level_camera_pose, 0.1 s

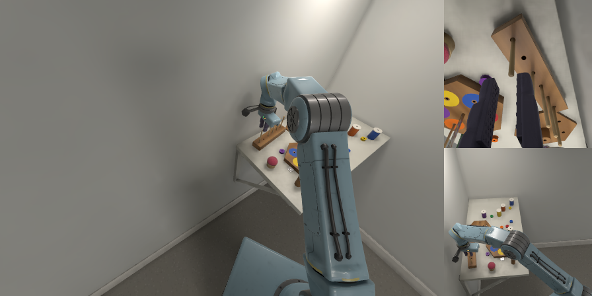R 184 525 583, -2 100 -3, -41 2 91, 19. Base. Camera 656, 0 76 65, 100 0 0
R546631396498600497459502591019 B500500500

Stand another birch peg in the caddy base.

R546632396498600497460502591019
